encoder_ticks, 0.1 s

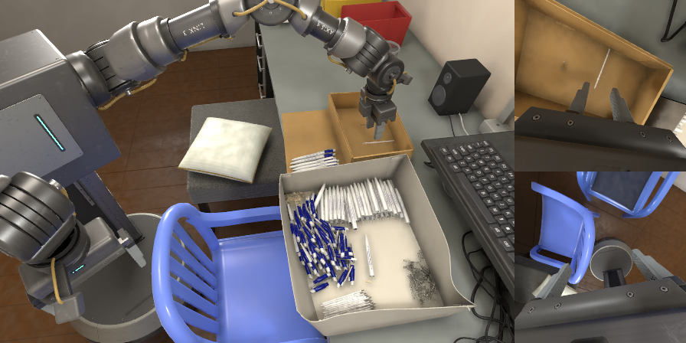R joints 144 -10 -132 100 -28 44 -155, 457 19 203, 0 0 -100, 0 -100 0, 110. L joints -52 130 -12 62 -24 40 -7, 482 765 65, 9 14 -99, 87 -49 1, 38. Torso joints 573. Camera 760 101 687, -49 40 -78, 67 74 -4
3684,1935,543,3189,1725,2547,280,110,1453,3533,1911,2751,1775,2507,1974,38,573

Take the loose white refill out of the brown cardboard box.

3684,1935,543,3190,1725,2547,280,110,1427,3525,1912,2751,1814,2484,1928,38,573
